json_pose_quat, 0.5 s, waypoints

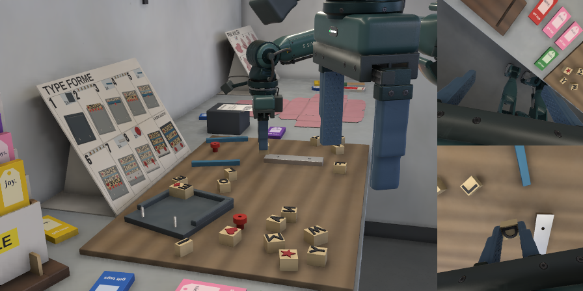R 404 -431 82, 0 0 -100, 1 -100 0, 27. L 352 269 289, 0 0 -100, 18 -98 0, 110. Base. Camera 454 699 430, 5 -95 -30, -100 -4 -3
{"right": {"position": [0.404, -0.431, 0.082], "rotation": [0.001, 1.000, 0.004, 0.002], "gripper": 0.027}, "left": {"position": [0.352, 0.269, 0.289], "rotation": [0.002, 0.996, 0.090, 0.000], "gripper": 0.110}, "base": [0.000, 0.000, 0.000]}

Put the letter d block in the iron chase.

{"right": {"position": [0.462, -0.355, 0.092], "rotation": [-0.003, 0.876, 0.483, 0.002], "gripper": 0.018}, "left": {"position": [0.353, 0.270, 0.289]}}
